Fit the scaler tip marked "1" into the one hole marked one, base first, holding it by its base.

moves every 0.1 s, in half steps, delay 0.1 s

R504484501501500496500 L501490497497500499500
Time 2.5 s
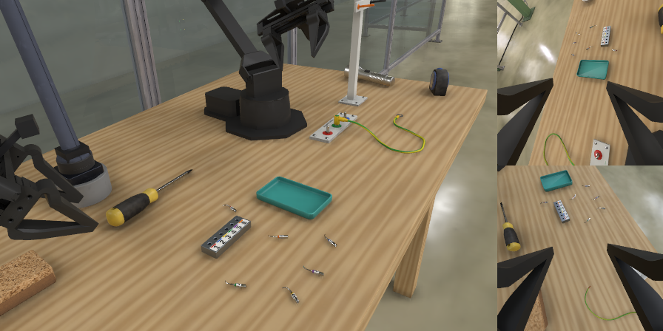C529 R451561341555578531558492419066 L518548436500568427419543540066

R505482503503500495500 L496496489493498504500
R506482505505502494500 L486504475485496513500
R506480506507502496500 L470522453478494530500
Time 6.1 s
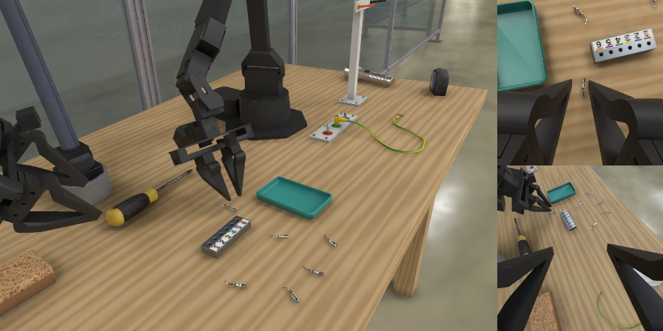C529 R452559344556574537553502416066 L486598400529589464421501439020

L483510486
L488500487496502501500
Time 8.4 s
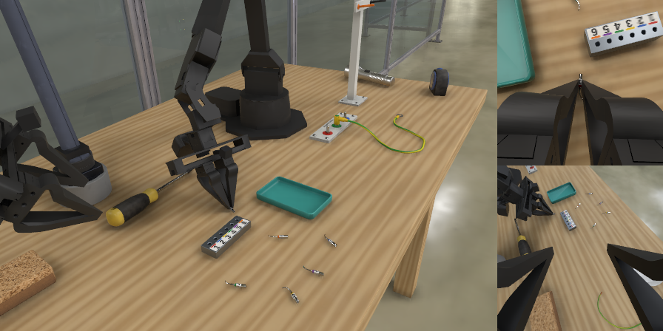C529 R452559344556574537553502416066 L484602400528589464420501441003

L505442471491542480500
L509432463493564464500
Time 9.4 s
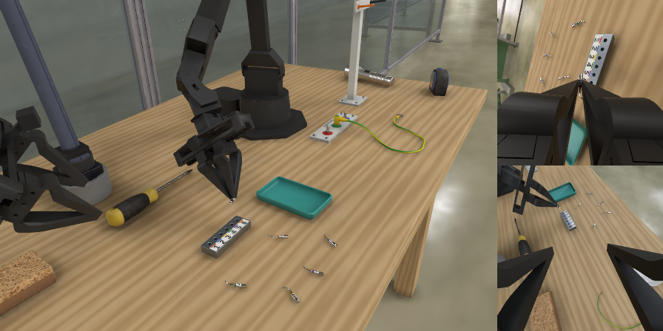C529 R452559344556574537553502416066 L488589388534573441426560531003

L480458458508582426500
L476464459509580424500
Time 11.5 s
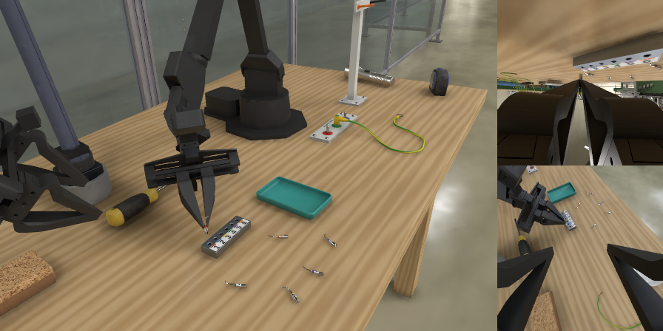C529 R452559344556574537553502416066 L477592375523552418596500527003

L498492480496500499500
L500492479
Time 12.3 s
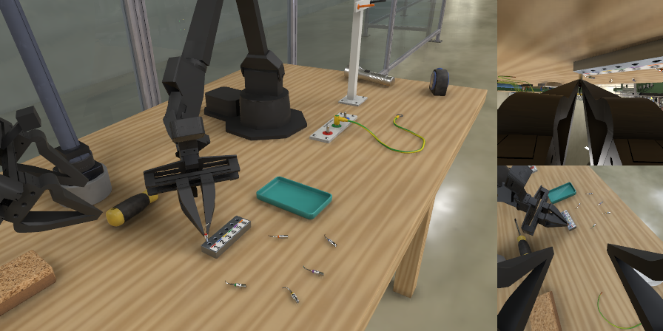C529 R452559344556574537553502416066 L477594373524552418596499527003

hold
L504486486
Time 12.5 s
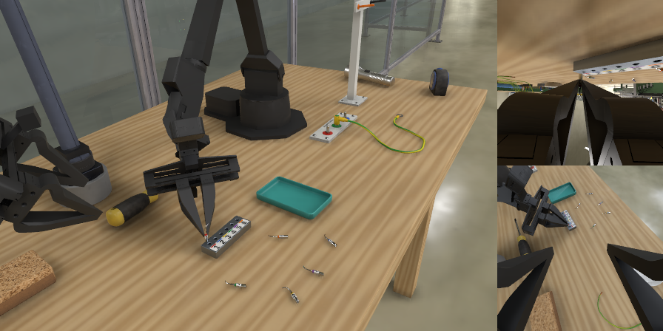C529 R452559344556574537553502416066 L477594373524552418596499528003

L508488485496496501500
L507490483
L507490483
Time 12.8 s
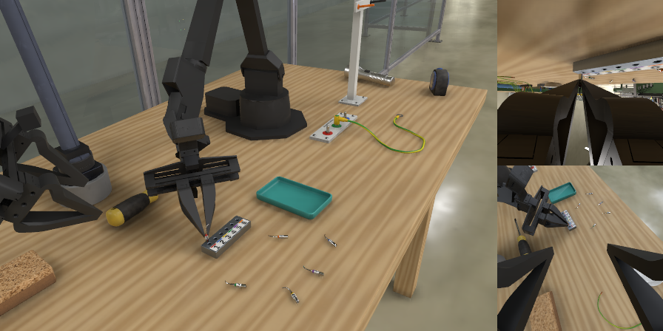C529 R452559344556574537553502416066 L477594372524552418596499528003

hold
L504488486
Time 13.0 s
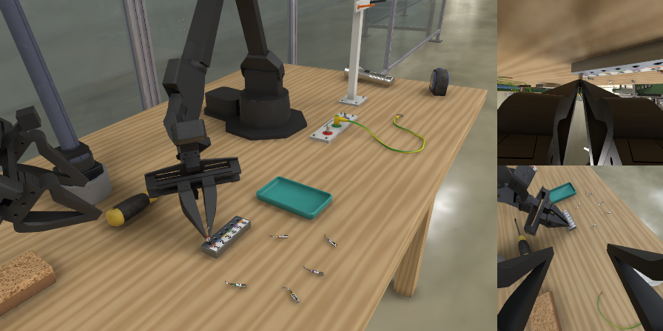C529 R452559344556574537553502416066 L478595372525553419596499529003

hold
hold
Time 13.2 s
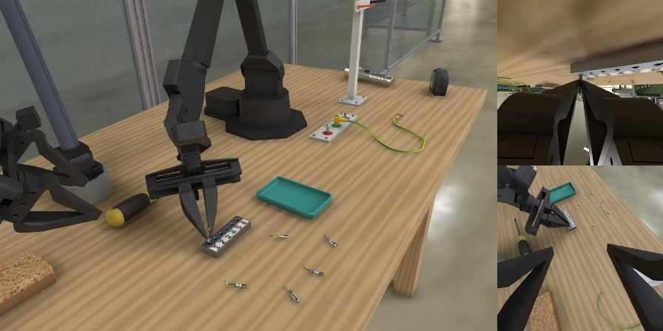C529 R452559344556574537553502416066 L478595372525553419596499529003

hold
L502486487
L502490487496498499500
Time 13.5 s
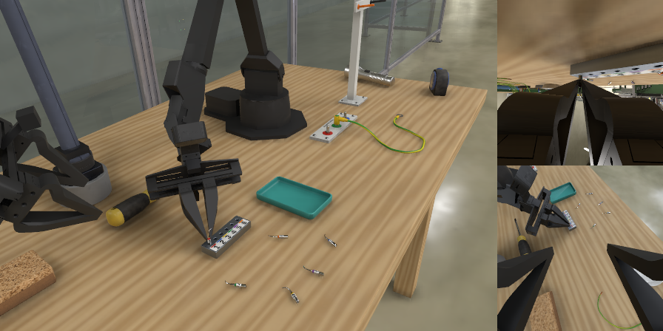C529 R452559344556574537553502416066 L478595372525553419596499529003

L502492487
hold
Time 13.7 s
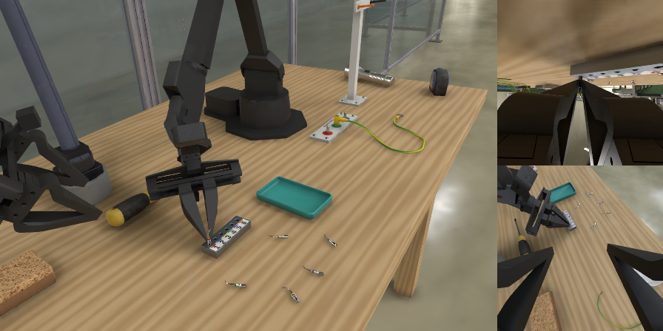C529 R452559344556574537553502416066 L478596372525553419596498529003

L500488487
hold
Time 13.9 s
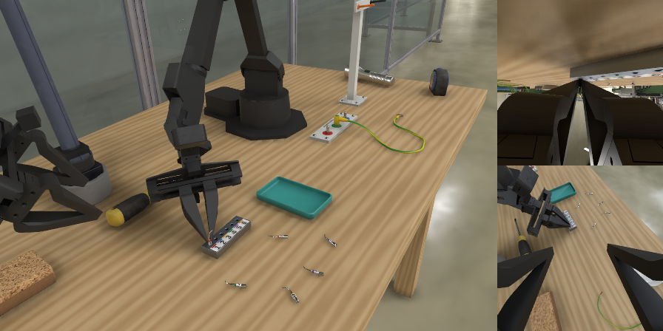C529 R452559344556574537553502416066 L478596372526553419596498529003

hold
L499486490496500501518
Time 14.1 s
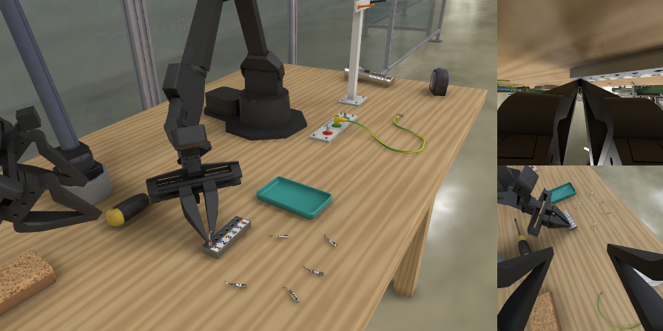C529 R452559344556574537553502416066 L478596372526553419596498529003

hold
hold
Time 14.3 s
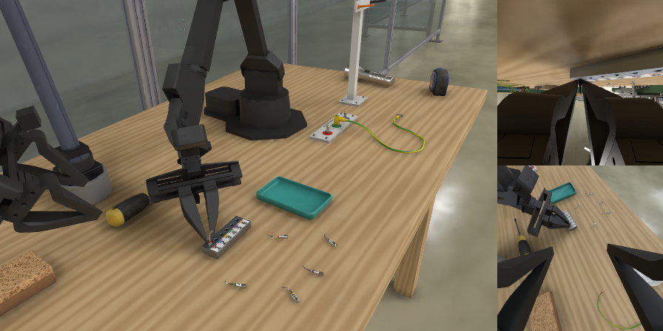C529 R452559344556574537553502416066 L478596372526552419596498529010

hold
hold
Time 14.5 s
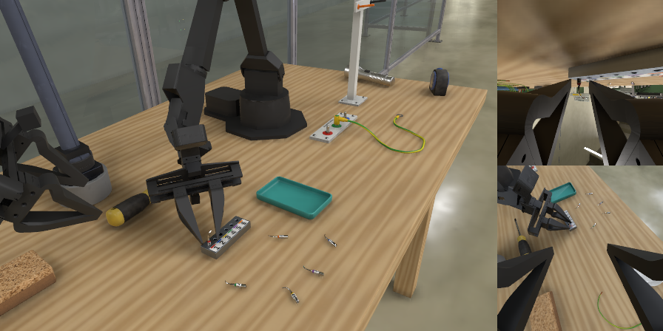C529 R452559344556574537553502416066 L478596371526552419596498529021

hold
L498482494
L501470502
L504452513496500501505
L507428527
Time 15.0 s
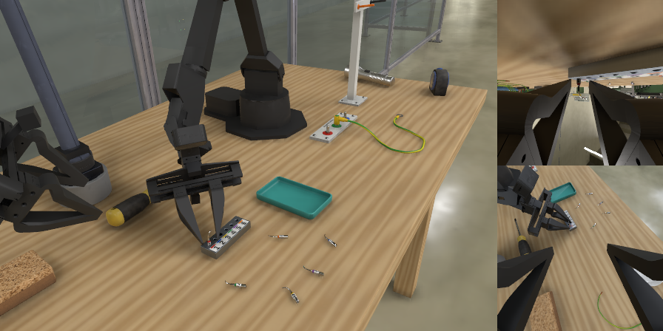C529 R452559344556574537553502416066 L479596372526553419596497529022

L507402534495500504510
L504384539
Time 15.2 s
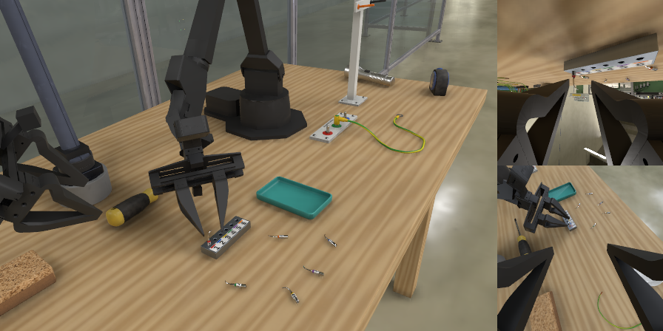C529 R452559344556574537553502416066 L480592374527553419596497529031

L501380537495500504504
L500386534
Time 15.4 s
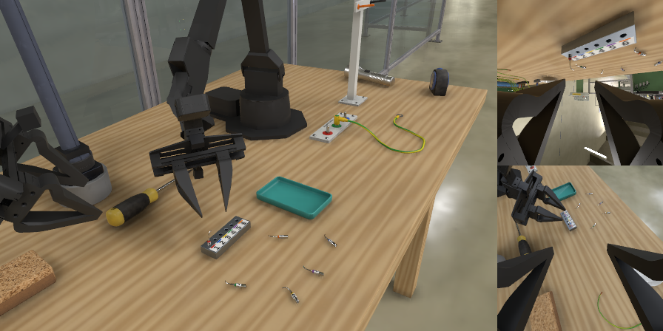C529 R452559344556574537553502416066 L481585377527553419596496529039

L500410525
L499438515
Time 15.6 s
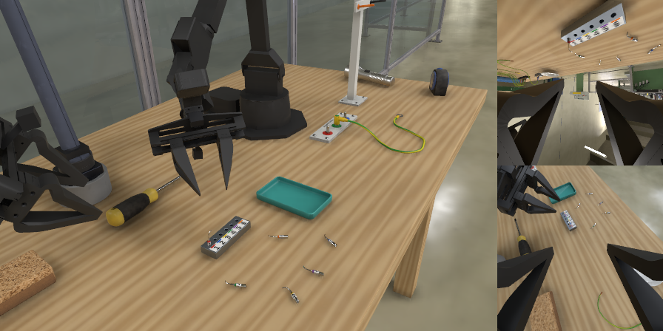C529 R452559344556574537553502416066 L481577380526553419596497529039

hold
hold
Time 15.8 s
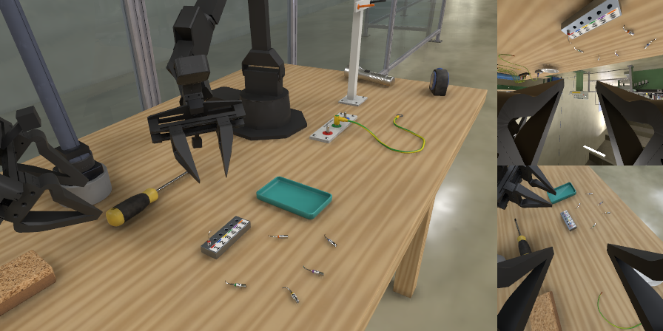C529 R452559344556574537553502416066 L481574381526553419595497530039

L496476501
hold
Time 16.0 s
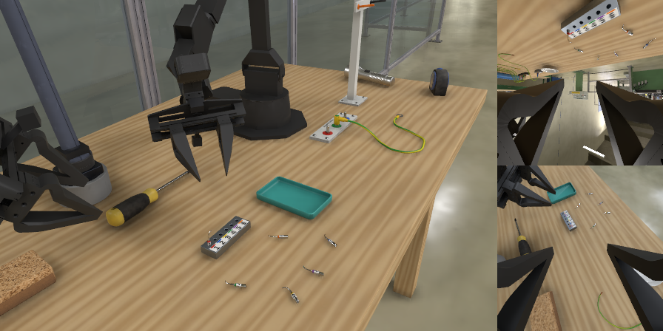C529 R452559344556574537553502416066 L481574381527553420595498530039

hold
hold
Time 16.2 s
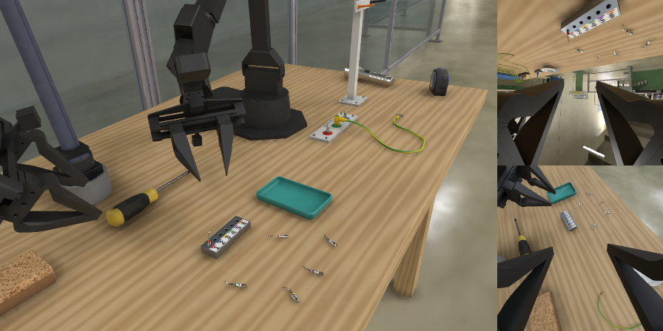C529 R452559344556574537553502416066 L481574381527553420595498530039

hold
hold
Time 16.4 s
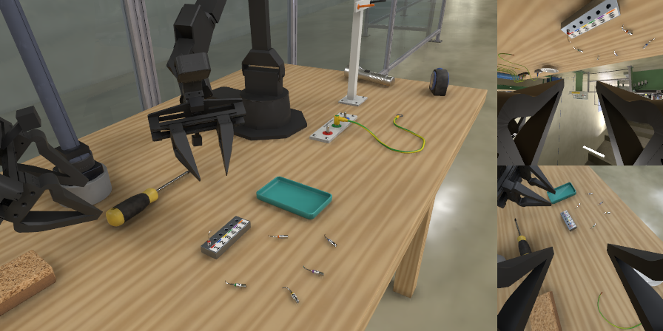C529 R452559344556574537553502416066 L481574381527553420595498530039

hold
hold
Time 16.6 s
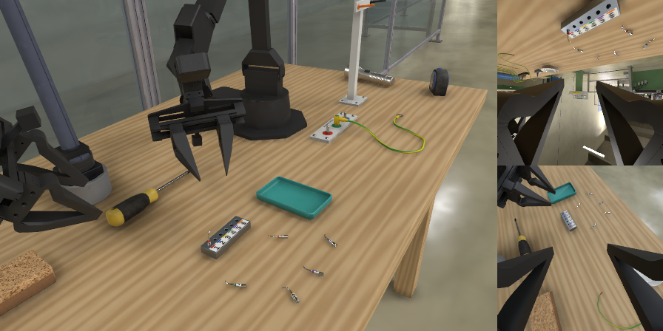C529 R452559344556574537553502416066 L481574381527553420595498530039

done
